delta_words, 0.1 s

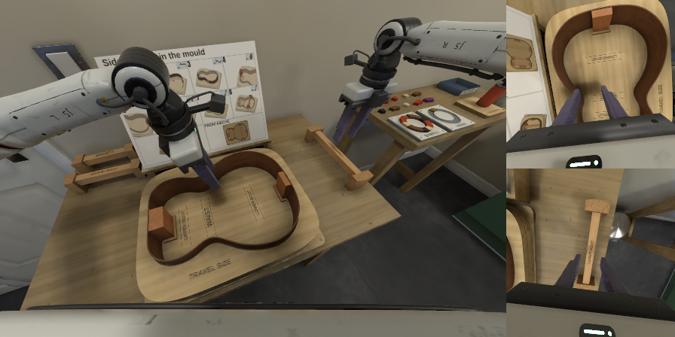R 300 355 437, 0 100 0, 94 0 35, 48. L -108 354 269, 16 98 10, 35 4 -93, 52. Base. Head 0 50. Camera 479, 0 77 64, 100 0 0

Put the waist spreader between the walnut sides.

R right 0 tipaway 0 L left 61 near 5 tipleft 1 B500500500
